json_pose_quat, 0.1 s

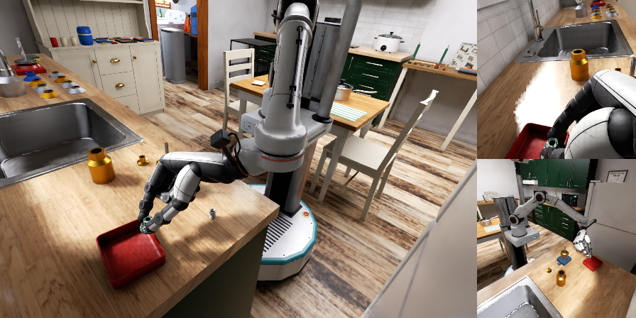R 796 192 77, 69 -8 -72, -12 -99 1, 3, tips 22 48 177, 23 82 179, 9 63 94, -14 59 84, -31 58 76. Base. Camera 946 528 449, -65 -53 -55, -67 74 7
{"arm": {"position": [0.796, 0.192, 0.077], "rotation": [0.024, 0.926, -0.053, 0.372], "gripper": 0.003, "thumb": [0.022, 0.048, 0.177], "index": [0.023, 0.082, 0.179], "middle": [0.009, 0.063, 0.094], "ring": [-0.014, 0.059, 0.084], "little": [-0.031, 0.058, 0.076]}, "base": [0.000, 0.000, 0.000]}

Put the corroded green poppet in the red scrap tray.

{"arm": {"position": [0.818, 0.189, 0.067], "gripper": 0.000, "thumb": [0.023, 0.054, 0.176], "index": [0.024, 0.076, 0.177], "middle": [0.009, 0.062, 0.094], "ring": [-0.014, 0.060, 0.083], "little": [-0.030, 0.058, 0.076]}}
